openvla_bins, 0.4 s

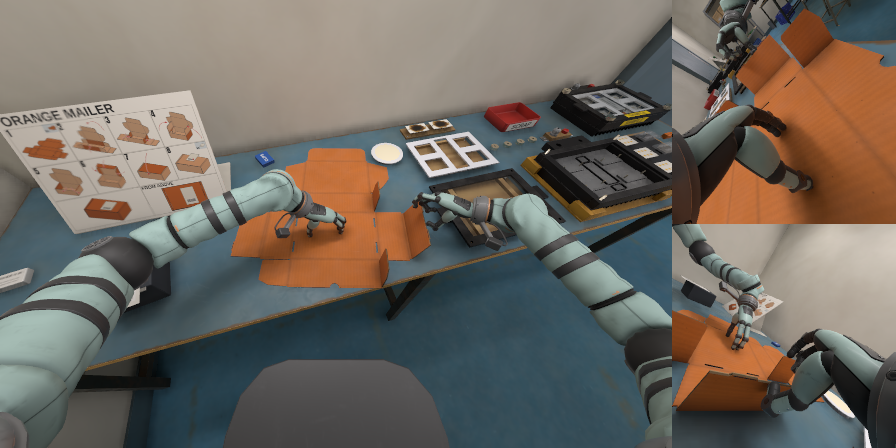R 211 -19 587, -63 38 68, -65 -74 -19, 28, tips 15 13 90, 13 70 91, 5 37 63. L -28 22 639, 1 56 83, -98 15 -9, 69, tips 12 3 104, 18 -80 105, 4 -78 104. Base. Head 0 46. Camera 554, 0 -56 -83

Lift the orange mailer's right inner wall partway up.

151 153 163 128 153 111 103 127 126 128 128 128 128 128 128 128 129 128 128 128 128 128 214 128 128 128 128 128 128 128 128 128 128 128 128 128 128
